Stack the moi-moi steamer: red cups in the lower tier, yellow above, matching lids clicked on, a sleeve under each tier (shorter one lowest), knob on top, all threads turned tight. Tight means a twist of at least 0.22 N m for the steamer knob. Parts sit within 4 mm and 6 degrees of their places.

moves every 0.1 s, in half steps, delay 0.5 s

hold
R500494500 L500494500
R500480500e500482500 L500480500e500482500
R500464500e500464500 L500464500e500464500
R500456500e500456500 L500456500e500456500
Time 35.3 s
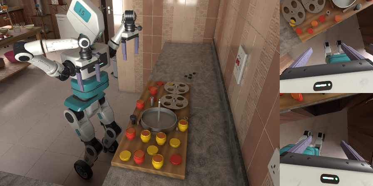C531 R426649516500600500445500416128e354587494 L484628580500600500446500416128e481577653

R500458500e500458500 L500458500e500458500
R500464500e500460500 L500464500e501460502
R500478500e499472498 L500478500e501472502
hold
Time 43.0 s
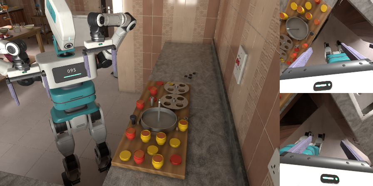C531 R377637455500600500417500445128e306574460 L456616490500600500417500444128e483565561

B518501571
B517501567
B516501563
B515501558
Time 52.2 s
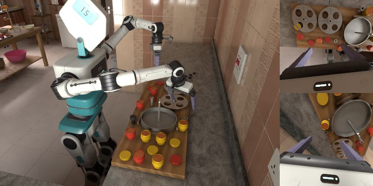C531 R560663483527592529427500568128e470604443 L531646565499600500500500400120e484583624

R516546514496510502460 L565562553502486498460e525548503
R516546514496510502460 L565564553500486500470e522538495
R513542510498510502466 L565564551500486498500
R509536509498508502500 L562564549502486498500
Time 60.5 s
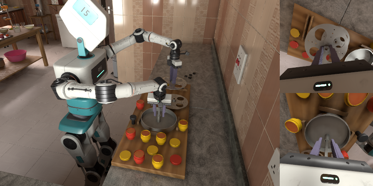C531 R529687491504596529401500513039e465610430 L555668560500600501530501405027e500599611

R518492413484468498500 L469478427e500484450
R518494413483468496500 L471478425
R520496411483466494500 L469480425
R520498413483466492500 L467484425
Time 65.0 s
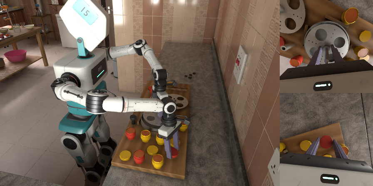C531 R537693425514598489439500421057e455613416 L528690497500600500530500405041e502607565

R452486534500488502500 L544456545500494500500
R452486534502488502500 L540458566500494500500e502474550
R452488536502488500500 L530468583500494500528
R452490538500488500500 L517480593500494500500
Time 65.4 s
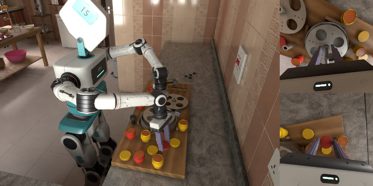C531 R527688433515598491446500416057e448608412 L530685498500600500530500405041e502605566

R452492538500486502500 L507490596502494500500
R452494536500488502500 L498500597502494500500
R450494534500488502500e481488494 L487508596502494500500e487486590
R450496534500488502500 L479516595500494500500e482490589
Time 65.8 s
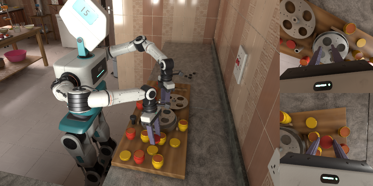C531 R516685441515599493455500411057e441606408 L539676509500600500535500406041e503600577

R450500536500488500500 L473520592500494502500
R452504536500488500500 L464526587502494502500
R454508536500488502500 L457530578502494502500
R459512531502490502500 L453532562500494502500
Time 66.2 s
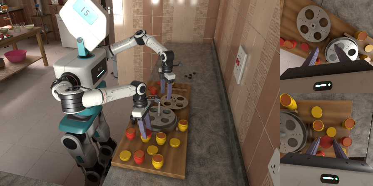C531 R506683449516598494463500407057e437604406 L539675531500600500539500408069e502597598

R467516524502492502500 L455530546500496502500
R476516517500494502500 L463524529
R485514510 L473516513502498500500e492498513
R495508505 L487508506e496494502
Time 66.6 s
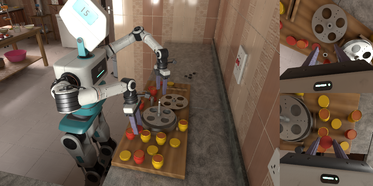C531 R495683457517598495472500404057e434603405 L533680551500600500543500410069e496597617

hold
L500500500
hold
L500504500
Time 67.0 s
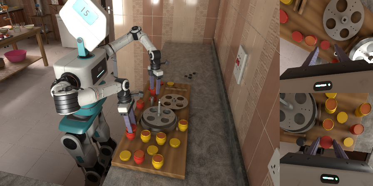C531 R488686462516599496478500403057e434604405 L524686559500600500545500411069e493599625

R500510500 L500518498
R500518500502500498500 L498536498498500502500
R500520500 L498554500e514536502
R500518500 L500560500e516542502
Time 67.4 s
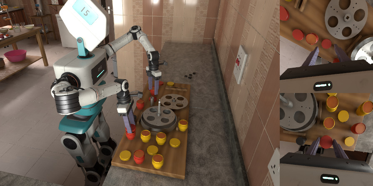C531 R488687462516599496478500403057e434604405 L523687560500600501546501411069e493599625

R500520500 L500550500
R500522500 L500536500
R500522500 L500524500
R502530500 L502514500
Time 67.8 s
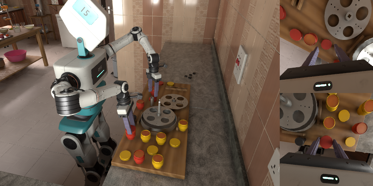C531 R488690462517598497478501403057e434606404 L522694560499600500546501411069e495603625

R502528500500500502500
Re506502503
R500522500 L502502500500502500460
L502500500500502500460
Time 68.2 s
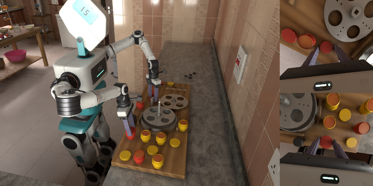C531 R488693462518598497478501403057e435607404 L522703560499600500546500411069e497608625

L502500498500500500460
L502500498500498500460
L502500500500500500490
L502500500500500500490
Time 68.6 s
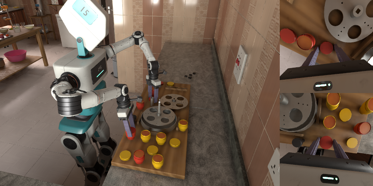C531 R488694462518598496478500403057e436607405 L522704560499600500545500411069e497608625

R500518500 L502500500500500500490
R500506500
R498494500
R498486500
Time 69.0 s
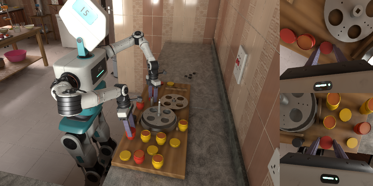C531 R488694462518598496478500403057e436607405 L522703560500600500546500411056e497608625

R500478500
R500468500
R502456502
R517448508 L500494500
R536446514e519468522 L498484500
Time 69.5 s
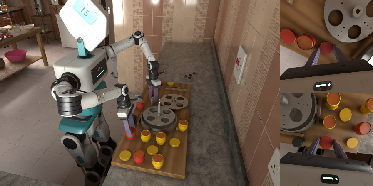C531 R488693462517599497478500403057e435606405 L522703560500600500546500411056e497608625

R557454525 L494470497500506500500
R572464532 L483460494500514502500
R579472535 L466450488500522502500
R583474536 L449444478500526500500
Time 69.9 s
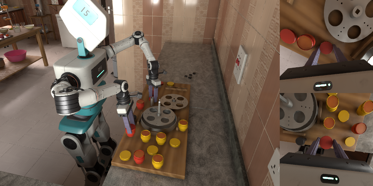C531 R488685462517598497478501403057e434603405 L522703560500600500546500411056e497608625

R583480536 L434448468502528500500e494466487
R585484534 L427456458502532502500e501464472
R585490534 L429468446500532502500e507470461
R583496534 L436482437498530502500e516478448
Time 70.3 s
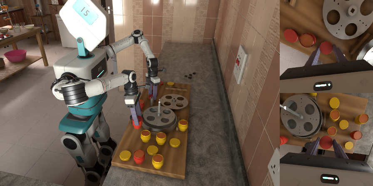C531 R502676468516599496478500403057e445598414 L520696559499600500539500408056e495605626

R574506531 L460502434498528502500e523490437
R561512525 L487516439500524500500
R542518517 L504520453498514500500
R525518509 L510516469498508500500
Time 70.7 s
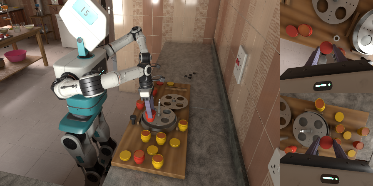C531 R520671476516599497478500403057e458598427 L505685551500600501517501401056e495597621

R510512503 L506510485
R502504500
hold
L500500502
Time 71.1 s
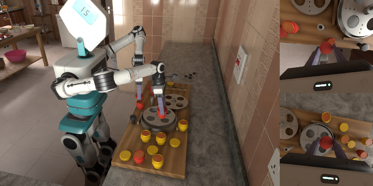C531 R535673483516599497478500403057e467601438 L498686537500600501497501400056e500596608

hold
hold
R502512498500500498500 L500508500
R502524498 L500518502
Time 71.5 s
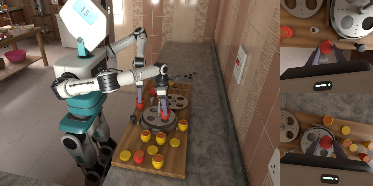C531 R537675483517598497478500402057e467602439 L499687534500600500495500400056e501597606

R500536500 L500520500
R500538502 L500518500
R498534500 L500520500
R500524500e502504502 L500520500
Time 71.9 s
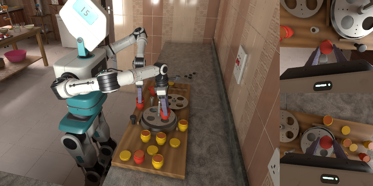C531 R537676483518598496478501402057e467602438 L499688535500600500495500400056e501598606

R500514500 L500520500
R500508500500500500514 L500530500
R502506500
L500528502
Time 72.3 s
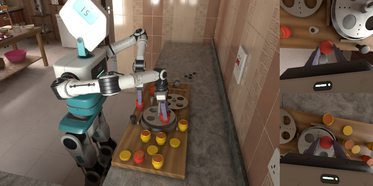C531 R537684483518598496478501402057e469606438 L499692535499600500495500400056e502600605

hold
L500526500
L500514500
L500502500
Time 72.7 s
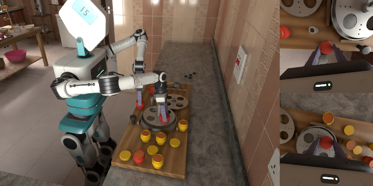C531 R537686483518598496478501402058e469606438 L499693535500600501495501400057e502600605

L500500500
R500496500
R500490500 L500496500
R500484498 L500492500
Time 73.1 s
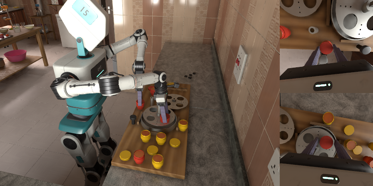C531 R537686483518598496478500402071e469606438 L499693535500600501495501400056e502600605

R500470496 L504482498e494486499
R495458491 L505474493
R480458468 L507468489
R463466444 L512462482
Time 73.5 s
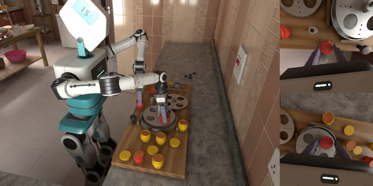C531 R537685483518598496478500402071e469606438 L499693535500600501495500400056e502600605

R453478427 L519460476
R450488419500500502495 L521462473
R448498416e438494433 L525466471
R445504414 L526468469
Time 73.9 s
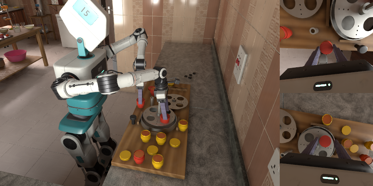C531 R536677480518598496478500402071e465602435 L500688533500600500495500400056e501598605

R446508416 L526472467
R448512416 L528476466
R448516416 L530478464
R448518418 L532482462
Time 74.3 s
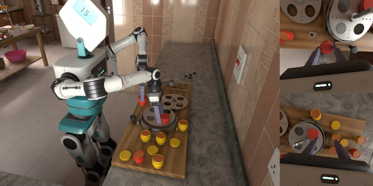C531 R525674463518598497478501402067e453600420 L505679528499600501495501400056e501595600

R448522418e429522460 L531488460
R450526419 L532496462
R457530431 L528506468
R463530446 L521514475
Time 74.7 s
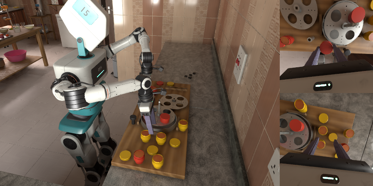C531 R513677444518598497478501402066e437604406 L511674520499600501495501400056e501595593

R475526463 L514516484
R485522476 L507514491
R493514489 Le498496496
L500502500
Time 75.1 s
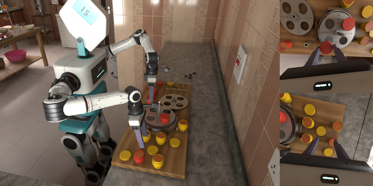C531 R502682427518598497478501402066e422611398 L518673512499600501495501400056e502597584

hold
hold
L500518500500500498500
L500534498
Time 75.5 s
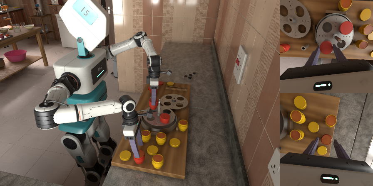C531 R498687421517598497478501402066e416614396 L520676509499600500495500400056e503598582

L500538498500500498500
L500532500
L498522500
L498512500500500500515
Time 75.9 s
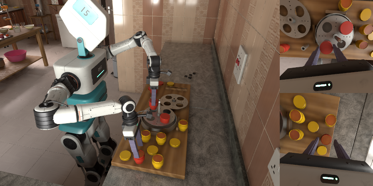C531 R498687421517598496478500402066e416614396 L520677510500600500495500400056e503598582

L500506500
hold
hold
L500498500
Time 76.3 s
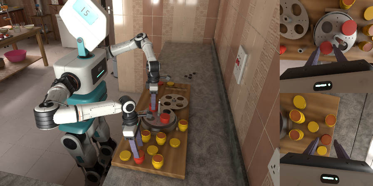C531 R498687421517598496478500403066e416614396 L520684509501600500495500400056e504601581

L500492500
L500484502
L501470510500498500500
L505458522
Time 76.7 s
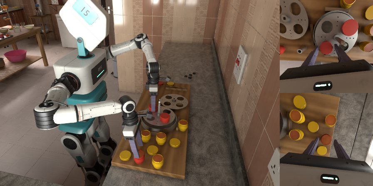C531 R498687421517598496478500402066e416614396 L520685509501600500495501400071e504602581

L510456547500496500500
L513462571
L515472589500496502500e487482580
L518482599500496502500
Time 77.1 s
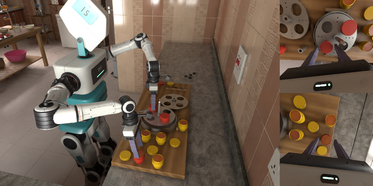C531 R498687421517598496478500402066e416614396 L520681510501600500495500400071e504600582

L518490601502496500500
L518494603502496500500
L518500603500494502500
L518504603502494502497e471512580
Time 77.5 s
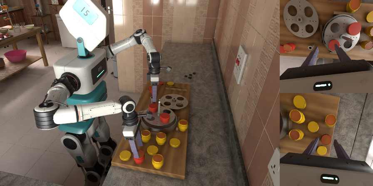C531 R498687421517598497478500402066e416614396 L523673525501600500498500400071e501596596

L518506603502496500500e468512572
L518508601502496500500e466518571
L518510601502496502500e466524567
L520512600502496502500e465526561
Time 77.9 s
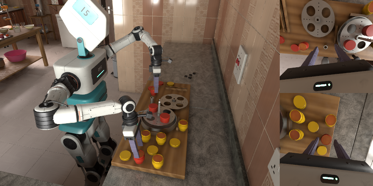C531 R498687421517598497478501402066e416614396 L527671547501600500502500400071e497598617

L520516600502494500500e463526557
L518518601502494500500e462528553
L518518601500496500500e463530547
L518520601500496500500e465528541
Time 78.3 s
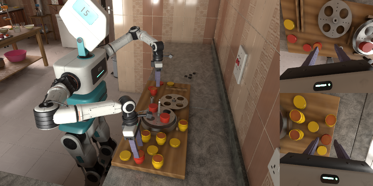C531 R498687421517598497478501402066e416614396 L531673570500600500505500400068e489602633

L520524598502496500500
L518528597502496500500
L514528585502496500500
L514526569502496500500
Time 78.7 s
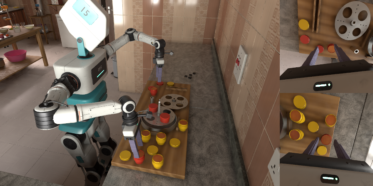C531 R498687421517598497478500402066e416614396 L535677592500600500508500400068e481609645

L510524549
L506518532
L504510514
hold
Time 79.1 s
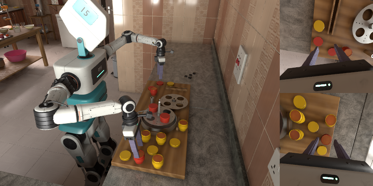C531 R498687421517598497478500402066e416614396 L539683613500600500511500401068e474615652

L500500500
hold
L500502500
L500518500
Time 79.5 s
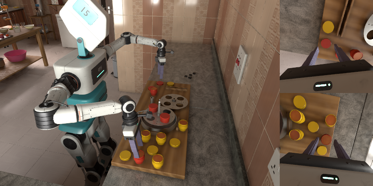C531 R498687421517598496478500402066e416614396 L540687621500600500512500401068e473617653

L500536500
L502552502
L500558500
L500550500
L500536500
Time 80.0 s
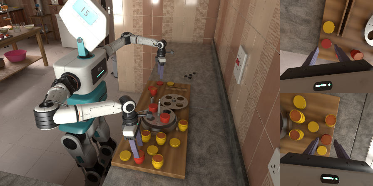C531 R498687421517598496478500402066e416614396 L540687621500600500512500401068e473618653

L500522500
L500512500
hold
hold
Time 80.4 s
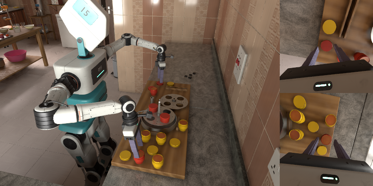C531 R498687421517598496478500402066e416614396 L540699621500600501512501401068e474620653

L502500500500498500460
L502500500500498500460
L500500500500500500460
L500500500500500500460
